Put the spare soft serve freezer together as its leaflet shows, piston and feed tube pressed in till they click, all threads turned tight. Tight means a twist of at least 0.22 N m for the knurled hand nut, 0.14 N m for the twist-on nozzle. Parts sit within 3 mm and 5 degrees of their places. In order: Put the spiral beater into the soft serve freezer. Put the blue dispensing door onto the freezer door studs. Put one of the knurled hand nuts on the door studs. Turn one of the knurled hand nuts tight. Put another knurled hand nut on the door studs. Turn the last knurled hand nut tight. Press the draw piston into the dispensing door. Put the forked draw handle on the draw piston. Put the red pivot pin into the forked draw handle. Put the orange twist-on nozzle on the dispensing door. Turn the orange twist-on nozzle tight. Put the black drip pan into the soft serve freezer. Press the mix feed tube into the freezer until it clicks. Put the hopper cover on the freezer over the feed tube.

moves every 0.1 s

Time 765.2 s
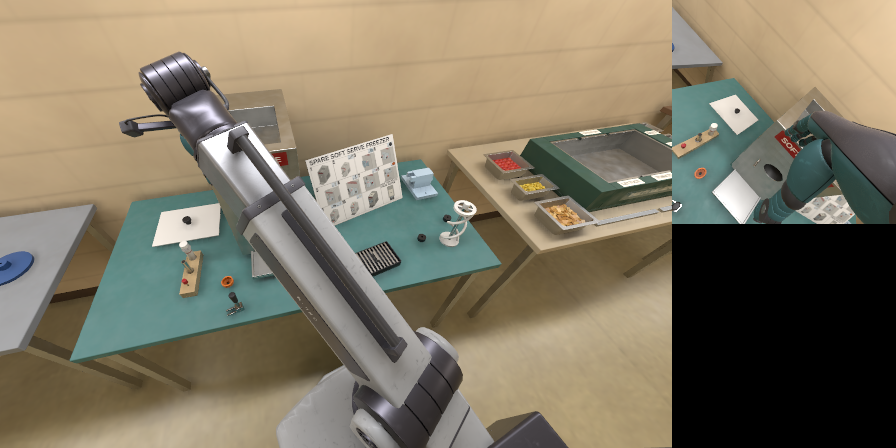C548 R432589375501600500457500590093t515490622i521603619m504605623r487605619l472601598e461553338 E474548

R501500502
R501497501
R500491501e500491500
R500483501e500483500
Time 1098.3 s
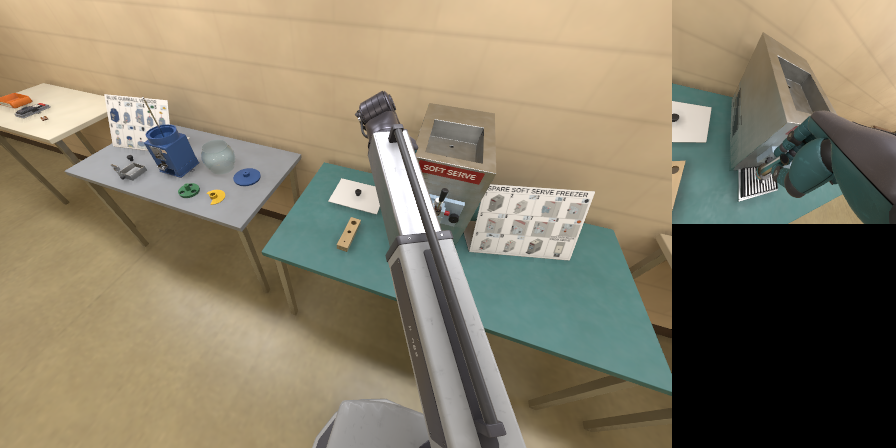C549 R549623420500600500585500552008t515536621i523560622m505558623r492529564l483531556e529582379 E521548

R543465490500504500500t499512495i500496498m500491496
R545467491500504500500t499514495i499495499m500490496
R546470492500504499500t499511496i499496499m500491497
R548472493499504499500t498509497i499497499m500492497
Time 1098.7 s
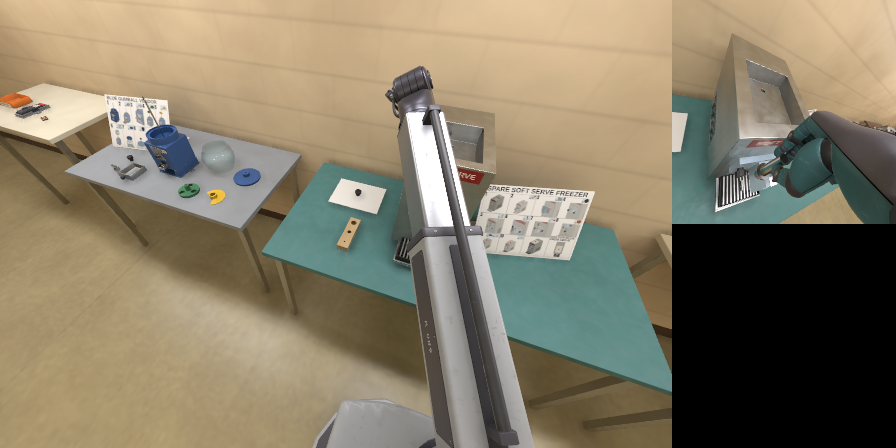C549 R565611417500600500588500548008t515536621i523560622m506558623r492529564l483531556e543570377 E521548

R551475493499505500500t499512496i500496499m500491496
R552478494500505500500t499510496i500497499m500492496
R553481494500505499500
R554483495500505499500t500512496i499497499m499491496
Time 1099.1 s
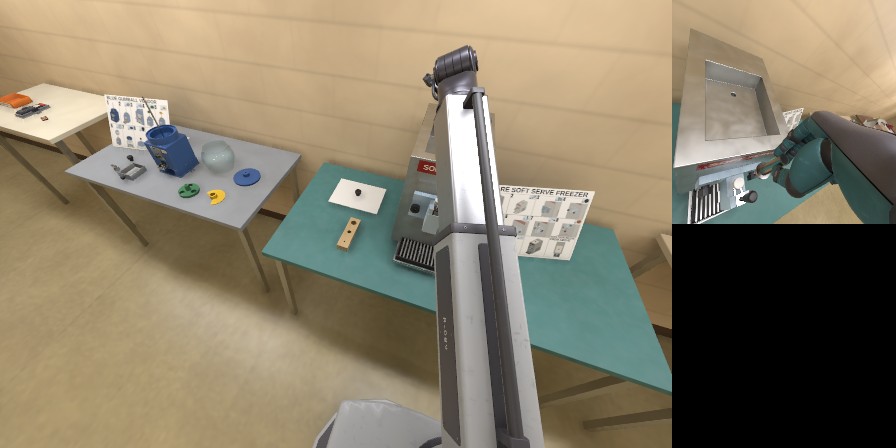C549 R586602414500600500591500542009t514535621i523559622m506558623r492529564l483531556e560561376 E521548

R555485496500505500500t499511496m499492496
R556488497500505500500
R557490497500505499500t499509497i500498500
R556493497500506499500t500510496i500497499
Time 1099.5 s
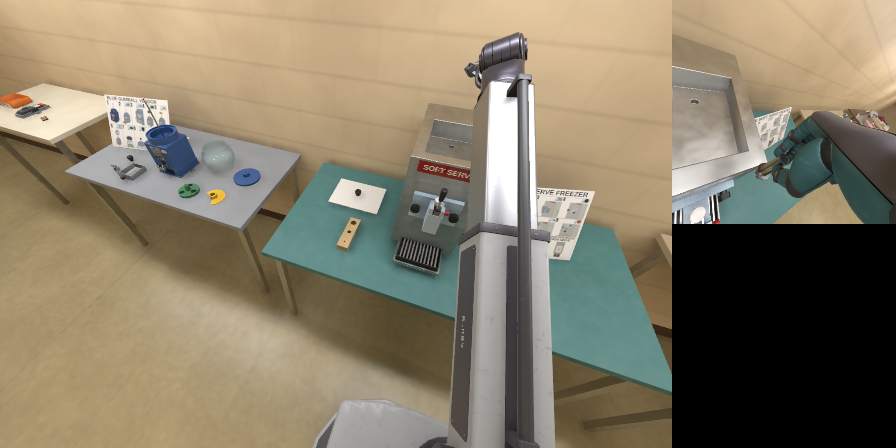C549 R612596413500600499594500534009t514535621i523560622m506558623r492529564l483531556e579556378 E521548

R556495498500506499500
R557497499501507499500t500512496i499496499m500491496
R555499499501508499500t500510496i499497499m500492496
R544500500500509500500t500512496i499496499m500491496
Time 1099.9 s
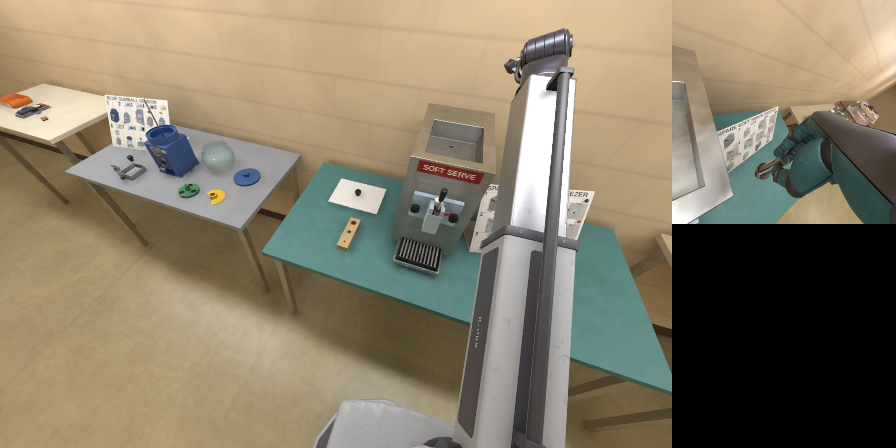C549 R634595412500600500597500524008t514535621i523559622m506558623r492529564l483531556e598555380 E521548

R533501500500509500500t501514495m500490496
R518501500500506499500t501512496m500491496
R507501500500503499500t500509497i500498500m500492497
Rm499492496
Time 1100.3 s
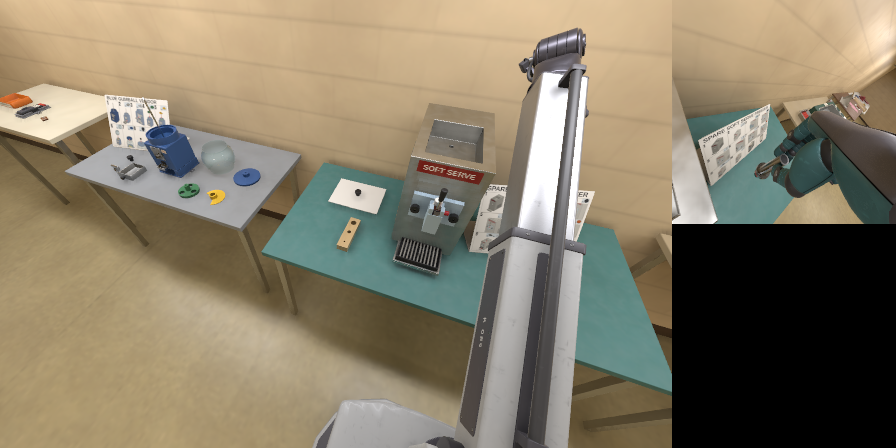C549 R641596413500600500599500516009t515535621i523560622m507558623r492529564l483531556e605555383 E521548

hold
Ri499497499
hold
hold
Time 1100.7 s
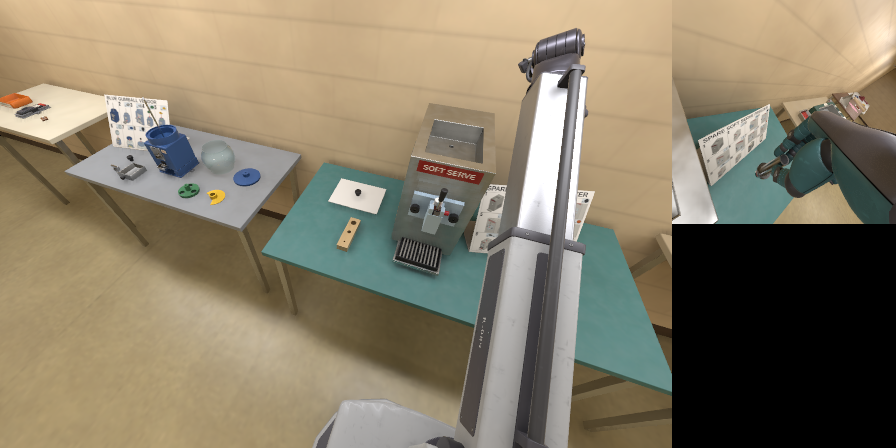C549 R641596413500600500599500517009t515535622i523560622m506558623r492529564l483531556e605555383 E521548

R500500500
hold
hold
hold
B502502500
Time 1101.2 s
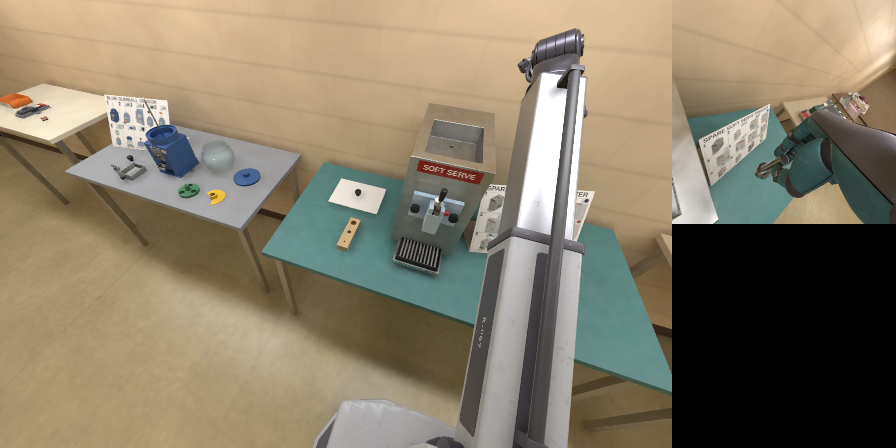C549 R640596413500600500599500517009t515535622i523560622m506558623r492529564l483531556e605555383 E521548

B508508500
B516517500
B525526500
B533533501
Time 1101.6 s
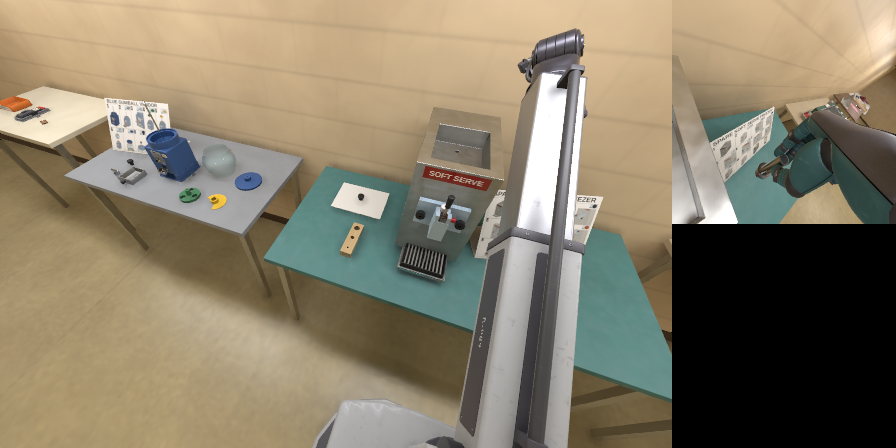C548 R639593416500600500599500515009t515535622i523560622m506558623r492529564l483531556e604553385 E521548

B539539501
B543544500
B546547500
B547547501
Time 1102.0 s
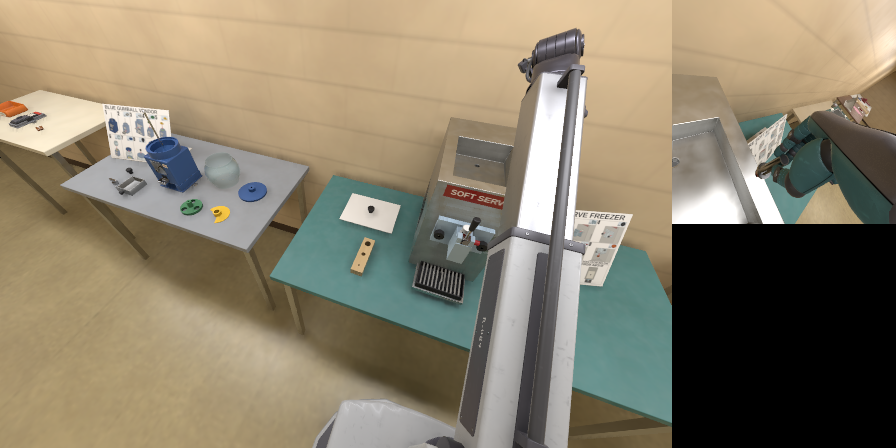C549 R639596414500600500599500516009t515535622i523560622m506558623r492529564l483531556e604556382 E521548

B546546501
B543544500
B538539500
B531531501
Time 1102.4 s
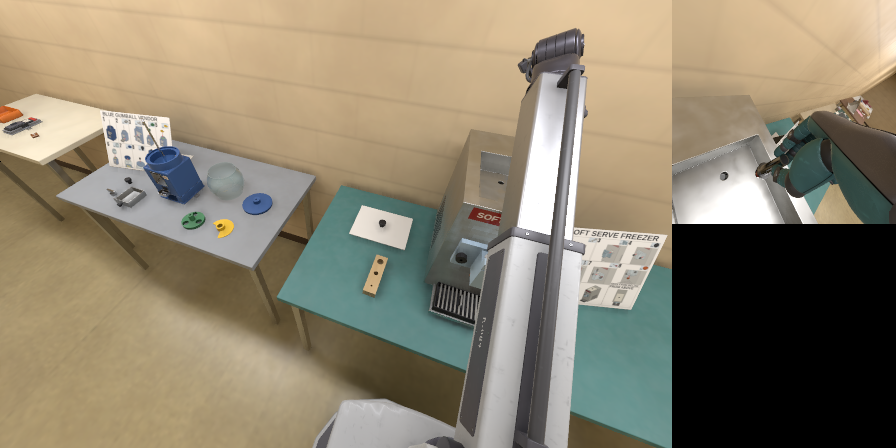C548 R637591411501600500599500513009t515535622i523560622m506558623r492529564l483531556e602550380 E521548

B523524501
B515515500
hold
hold
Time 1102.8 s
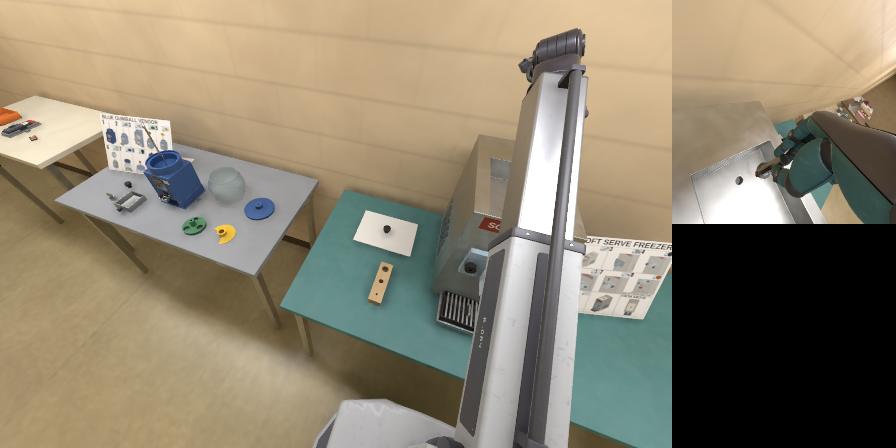C549 R641594409500600500599500515009t515535622i523560622m506558623r492529564l483531556e605553379 E521548

hold
hold
hold
hold
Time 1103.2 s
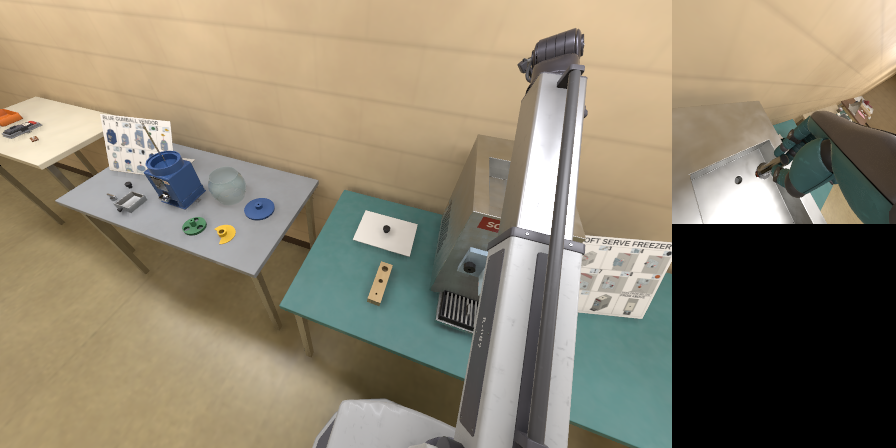C548 R640592413500600500599500515009t515535622i523560622m506558623r492529564l483531556e604552384 E521548

hold
R503508501
R505518501
R505530501
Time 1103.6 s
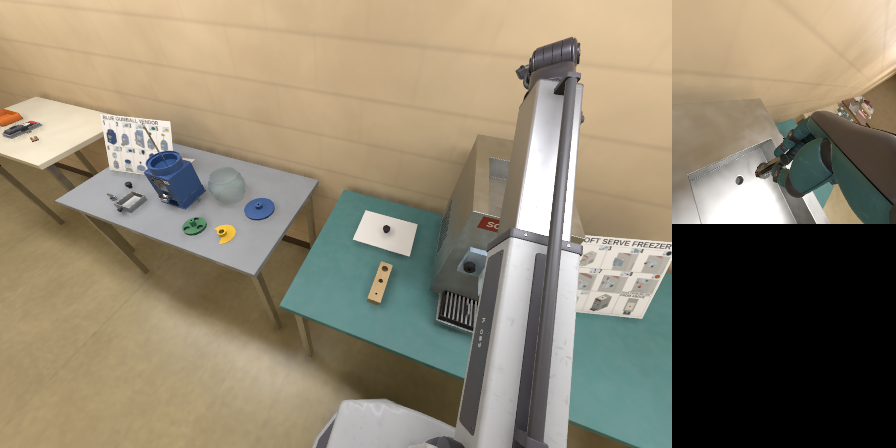C548 R641597413500600500599500515009t515535622i523560622m506558623r492529564l483531556e605555384 E521548

R502537501
R501541500
R501539500t500511496i499496499
R501533500t500510496
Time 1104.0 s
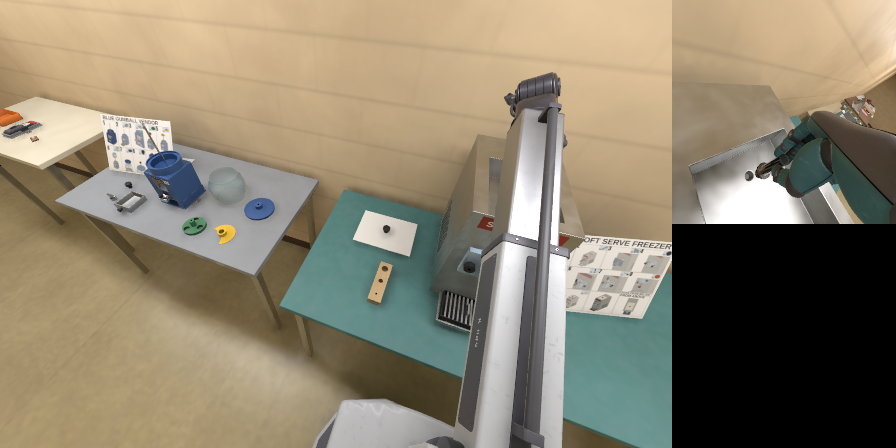C548 R642614413500600500599500515008t515535622i523559622m506558623r492529564l483531556e605569384 E521548

R500527500t500509497i500497499
R500515500t500511496i500496499
R501505500t500509497i500497499m500493497
hold
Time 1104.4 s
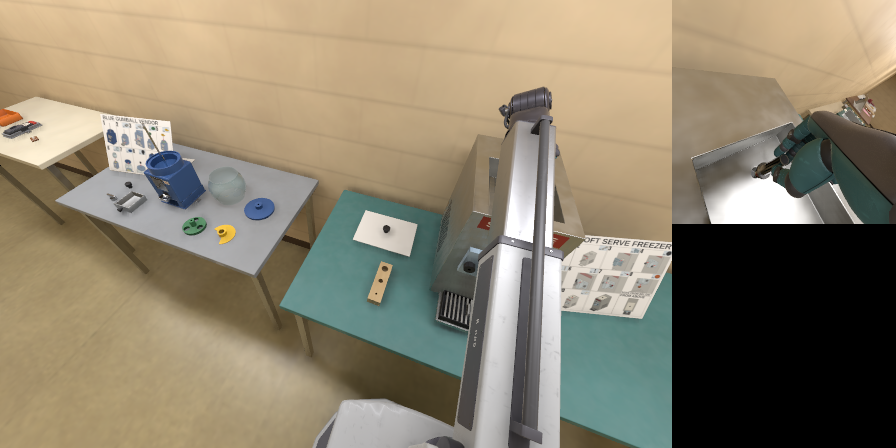C548 R641620413500600500599500515009t515535622i523559622m506558623r492529564l483531556e605576384 E521548

hold
hold
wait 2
R502502501501500501500
R503504501502500501500
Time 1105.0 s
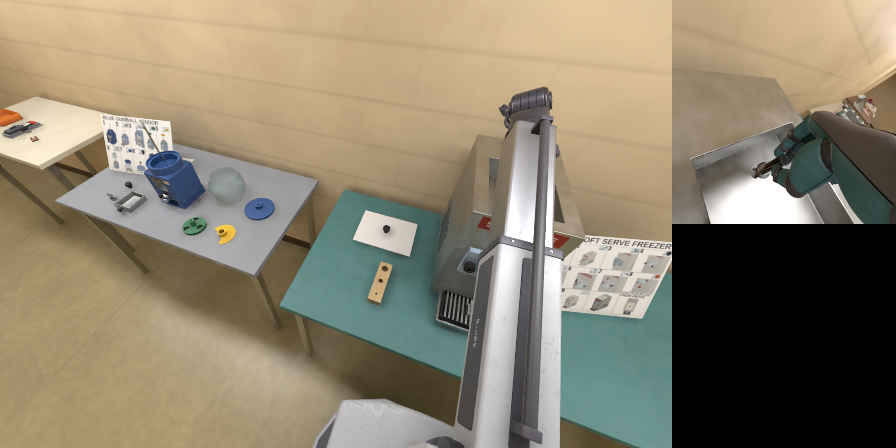C548 R641620414500600500599500515009t515535622i523559622m506558623r492529564l483531556e605576383 E521548

hold
R501501500
hold
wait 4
R500504500
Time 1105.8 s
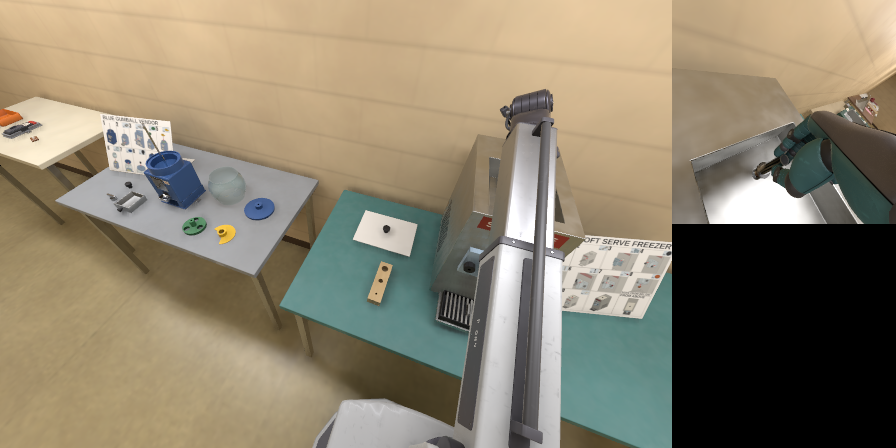C548 R642621414500600502599500515009t515535622i523559622m506558623r492529564l483531556e605577383 E521548

R500508500499500499500
R500509500
R501507500
R501504500
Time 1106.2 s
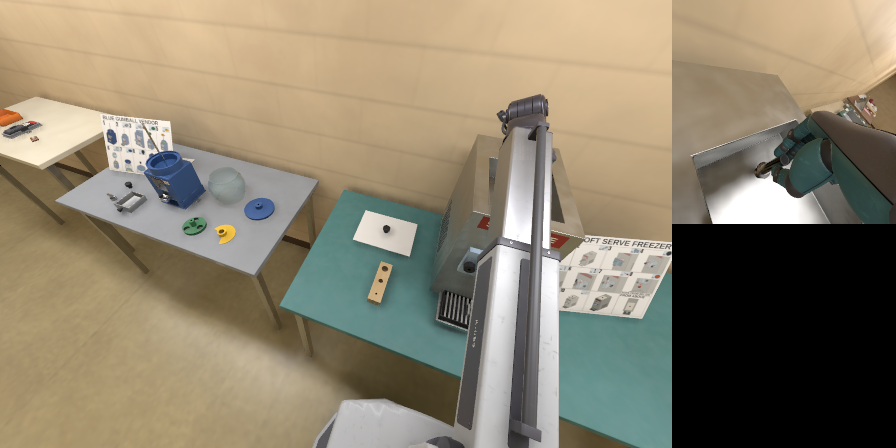C548 R642624414501600501599499515008t515535621i523559622m506558623r492529564l483531556e605580383 E521548

R501503500t501510496m500492496
Rt501512496i499496499m500491496
Rt501514495i499495499m499490496
Ri499494499
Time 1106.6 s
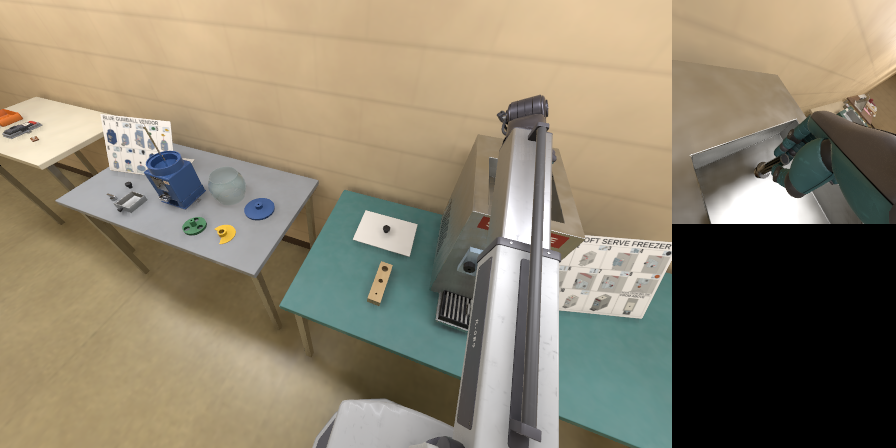C548 R642624414501600501599499515008t515536621i523559622m507558623r492529564l483531556e605580383 E521548

R501500501t501514495m499490495
R501497501
R500494500
R500493500t501509497i499498499m500493497
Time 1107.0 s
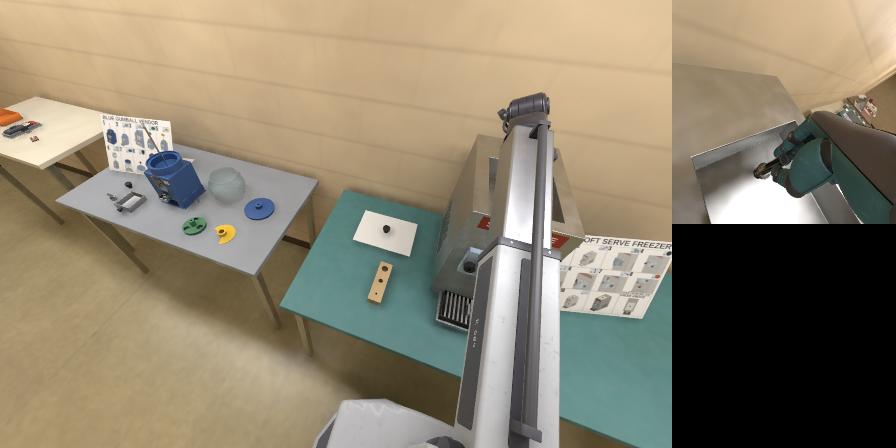C548 R642623414501600501599499515008t515535622i523558622m506557622r492529564l483531556e605578383 E521548

R501495500
hold
Rt500510497
hold
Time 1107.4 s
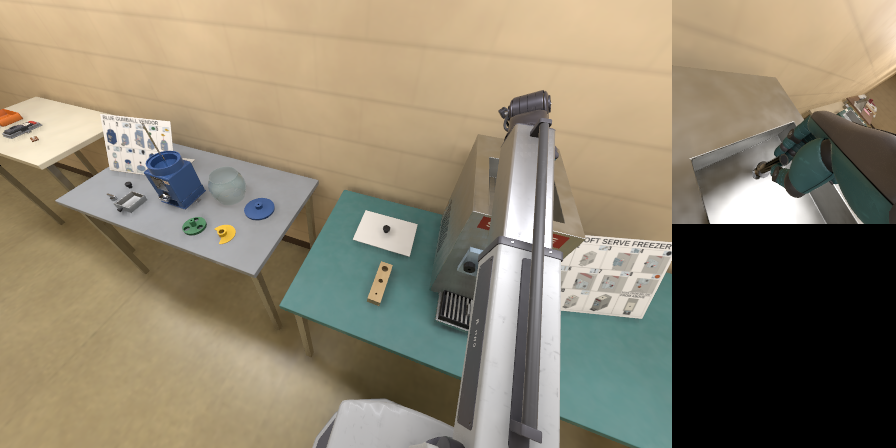C548 R642621414501600501599499515009t516535622i523560622m507558623r492529564l483531556e605578383 E521548

hold
hold
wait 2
R500503500499500500500
R499506500498500500500
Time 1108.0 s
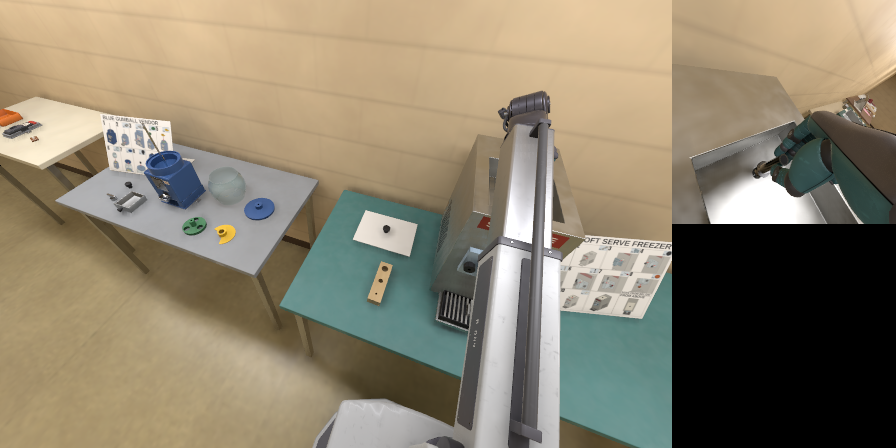C548 R642622414501600500599499515009t516535622i523560622m507558623r492529564l483531556e605578384 E521548

R500508500498500500500
R501507500
R501504500
hold
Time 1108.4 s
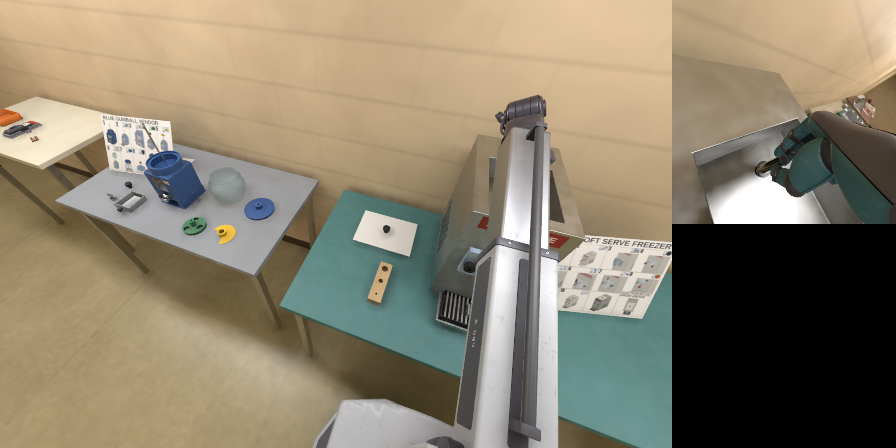C548 R642625414501600498599500515009t516535622i523560622m507558623r492529564l483531556e605580384 E521548

hold
R501502500t499510496
R501504500
R501506500
R500505500t499507498i500498500m499495498
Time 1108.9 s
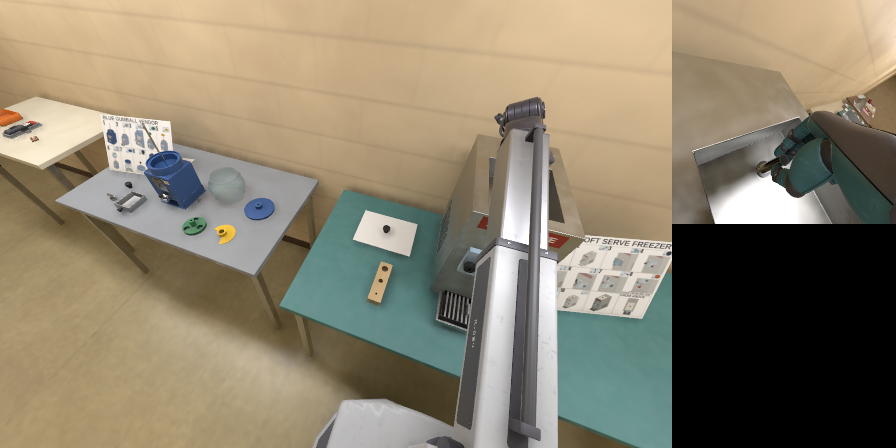C548 R642626414501600499599500515009t516535622i523560622m507558623r492529564l483531556e605582384 E521548

R500503500t500503499i500499500m500498499
Rt500499500i500501500m500501500r500500501
Rr500500501
R501500500t500499500i500501500m500501500r500500499
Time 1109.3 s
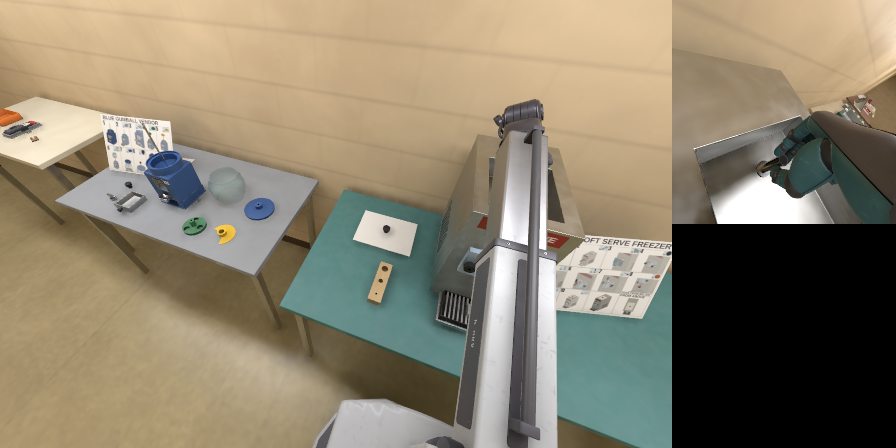C548 R641627414501600499599500515012t516533622i523561622m507559623r492529564l483531556e605582384 E521548

Ri500501500m500501500r500500499
Rt500498500i500503500m500503500r499500500
Rm500502500r500500501
hold
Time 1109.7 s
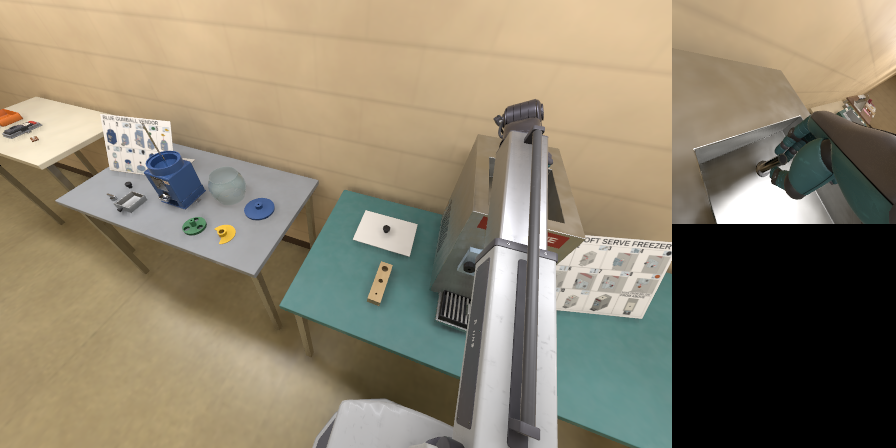C548 R642627414501600499599500515015t515532622i523563622m507561623r492529564l483531556e605582384 E521548

Rt500499500m500502500r500500503l500500502
R501501500
R501506500i500499500m500502500r500500503l500499504
R501512500i500500501r499501506l500500507
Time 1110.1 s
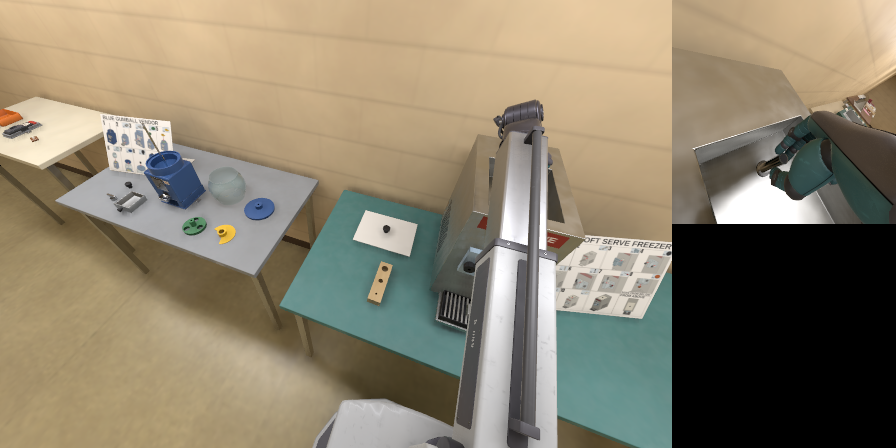C548 R642628414501600499599500515018t515531622i523564622m507564623r492529568l483531559e605583384 E521548

R501517500r499501504l500500505
R500519500r500501503
R500517500r500501503l500500505
R501513500r500501503
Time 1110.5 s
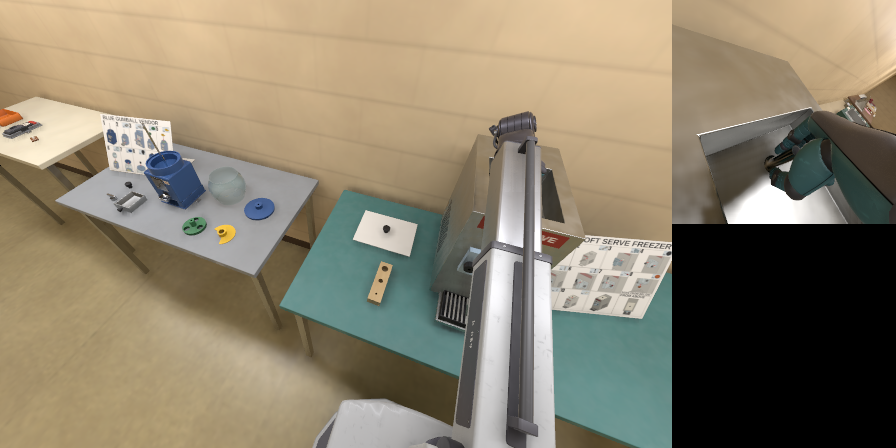C548 R641634414501600498599500515018t515531622i523564623m507564623r492530573l482531564e604589384 E521548

R501507500r500501503l500500504
Rr500501503l500501502
Rl500501502
Rt500504500i500495499m499496500l500501503
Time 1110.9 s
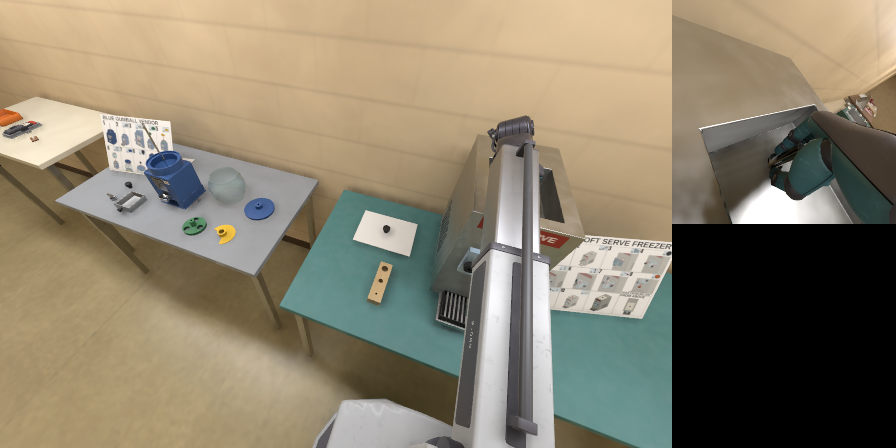C548 R641637414501600499599500515018t515531622i523564623m507564623r492531578l482532569e605591384 E521548

Rt500505500i500494499m499494500l500501502
Rt500505500
Rt500504500i500501500m500494500
Rt500501499i500499500m500499499
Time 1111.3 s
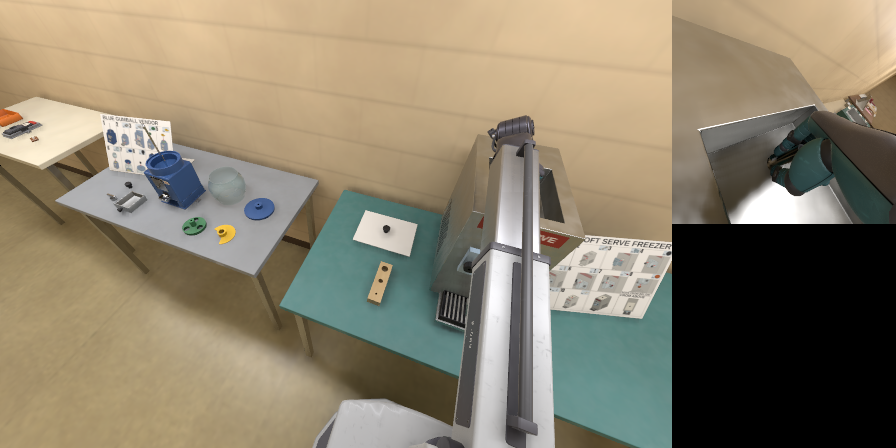C548 R642637414501600499599500515010t515535622i524562623m506559624r492532578l482532570e604591384 E521548

Rt500507497i499496499m500496498r500499498l501500499
Rt501512495i499492498m500494496r500499496l501499496
Rl502499496
Rr500499496l502499496
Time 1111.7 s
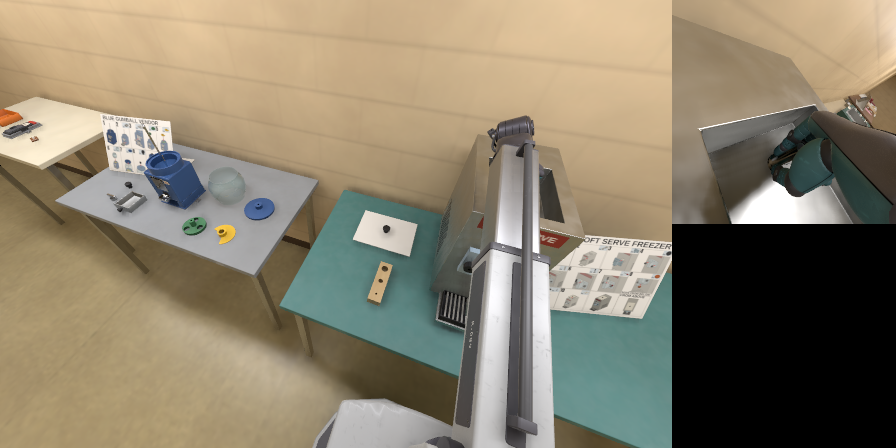C548 R641637414501600499599500515008t515536621i524560622m506558622r492531575l483531566e604591384 E521548

Rr500499496l501499496
Rr500499496l501499496
Rr500499496l501499496
Rr500499496l501500497
R500501500
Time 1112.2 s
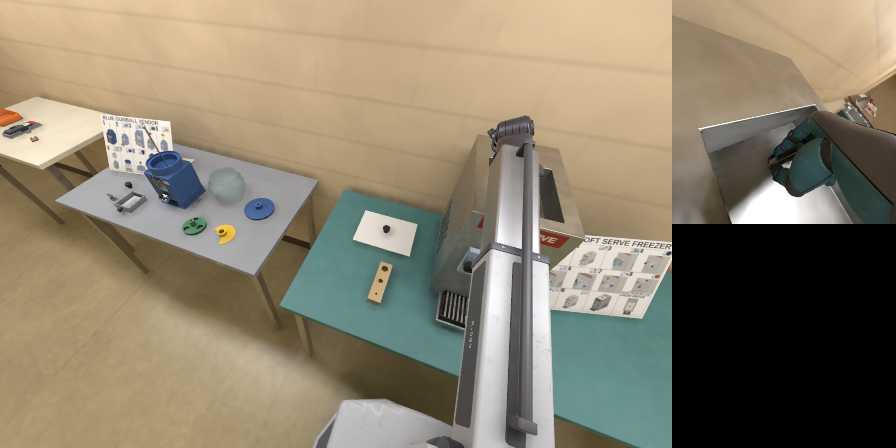C548 R642637414501600499599500515008t515536621i524560622m506558622r492529570l484530561e604591384 E521548

R501504500t501511496m499494498r500499496l500500498
R501506500
R500508500t502512495i498492498r500499496l500501498
R500509500t502514495i498491498m500493498
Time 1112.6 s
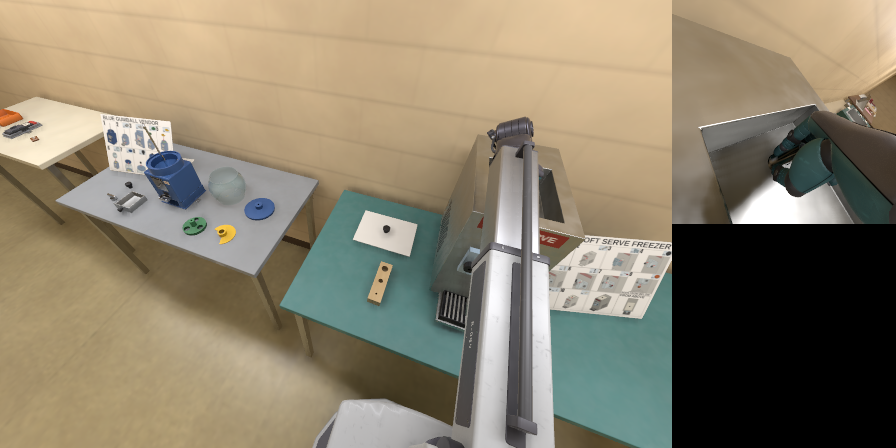C548 R642638414501600499599499515007t515537621i524560622m506558622r492528567l483530558e605592384 E521548

Rt502516494i498490497m500492497r500500497
Rt502516493
hold
Rr499501498
R500506500
R500503500
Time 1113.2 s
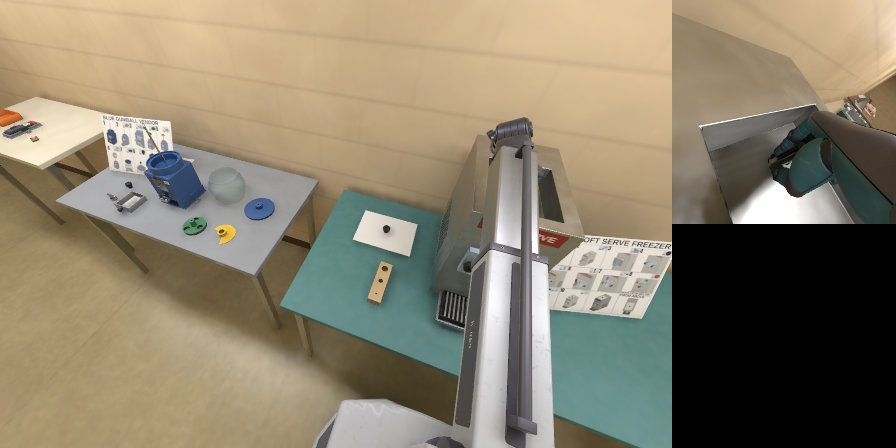C548 R642638414501600499599499515007t516537621i524560622m506558622r492529564l483531557e604592384 E521548

R500500500
R500497500
R500496500
R500496500t501514495m500493497
Rt501516494i498489497m500492496
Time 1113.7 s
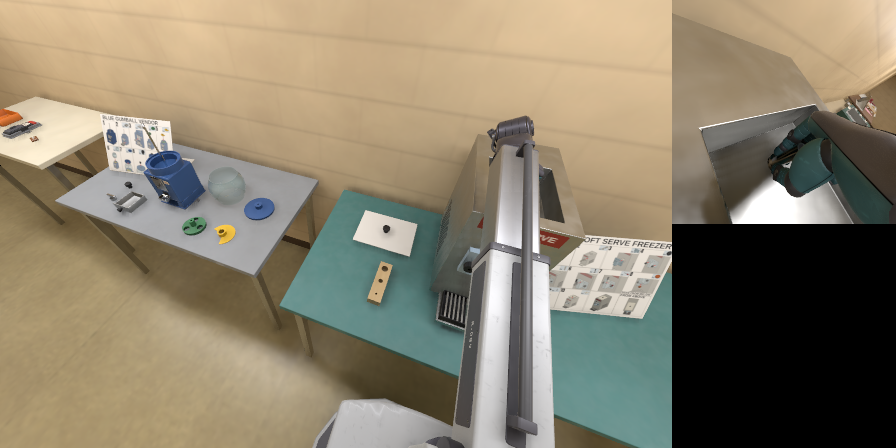C548 R641637413501600498599500515007t516537621i524561622m506558623r492529564l483531557e604591384 E521548

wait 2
Rt501508497i499494499m500496498r500500499
Rt500500499i500500499m499500500r501500500l501500500
Rt500499500i500501500m500501500r499500500l499500500
Rr499500500l499500500
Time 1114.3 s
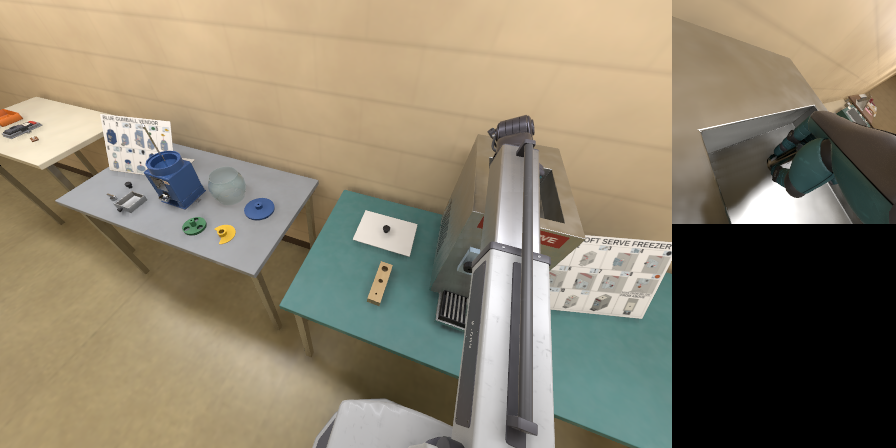C548 R641637414501600499599500515011t516535621i524562623m506560623r492529565l483531556e604591384 E521548

Rt500499500i500501500m500500499l500500501
Ri500501500m500500499l501500500
R501500500t500495500i500505500m500504500l501500501
Rt500494500i500508499m500508499r500500503l500500506
Ri500505500m500507500r500502509l500500509
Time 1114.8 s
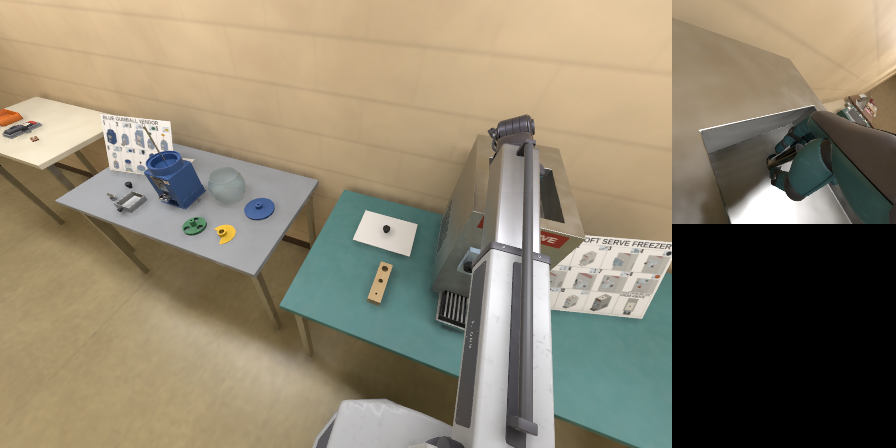C548 R641636414501600499599500515022t515530621i524569623m506566622r492529568l482531560e605590384 E521548

Rt500497500m500503500l500501510
R501493500i500499500r500502506l500501505
R501480500i500498500r500501503l500502504
R501466500i500498500r500501503l500501502
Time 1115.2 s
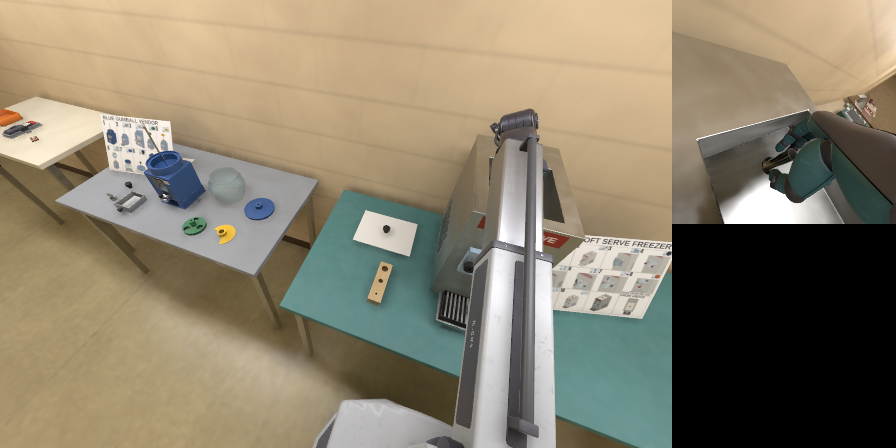C548 R642631414501600499599500515024t515529621i524568623m506568623r492531576l482532567e605587384 E521548

R501454500l500501502
R495453504500499499500t500495500i500504500m500504500l500500503
R483460512501497498500t500491500i500508500m500508500
R476474523503496495500t500489500i500510500m500510500
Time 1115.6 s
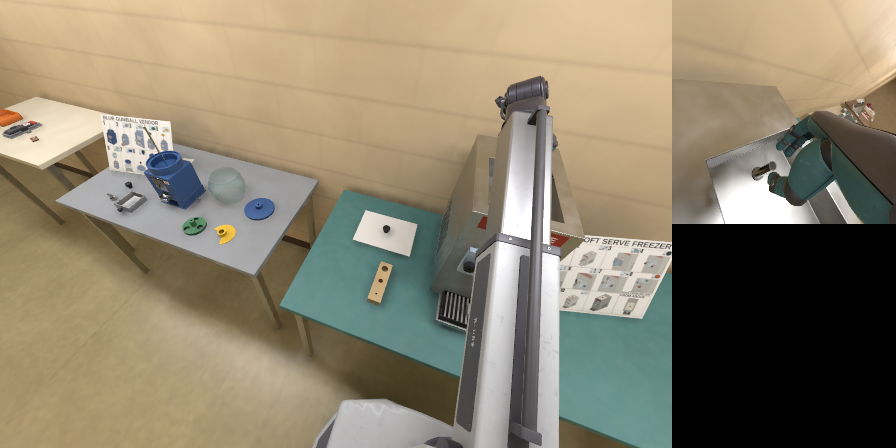C548 R637613417503600500598497517036t515522622i524573623m506573623r492532578l482532570e601572386 E521548

R475488532506495490500t500491500i500509500m500509500
R480495536509495486500m500505500
R485497535511495485500
R490497532511495485500
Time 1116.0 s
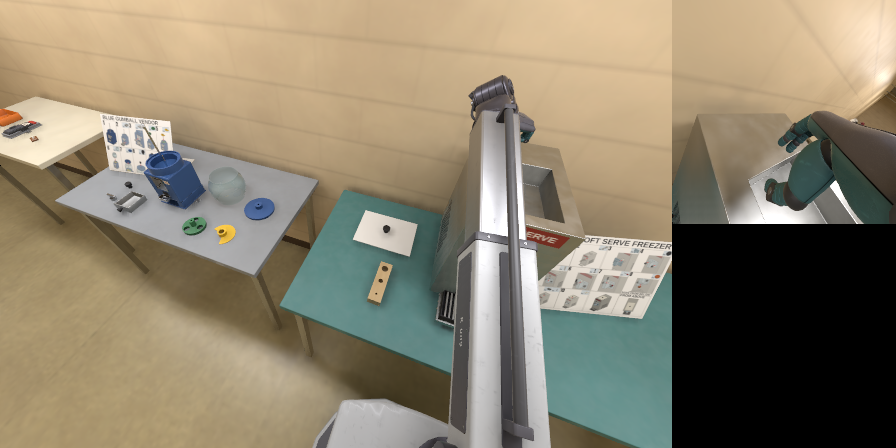C548 R630610432522597513594476523050t515516622i524580623m506580623r492532578l482532570e588574392 E521548

R493496531511495485500
R492495530512494485500
R492495529512493485500
R489494528512492486500
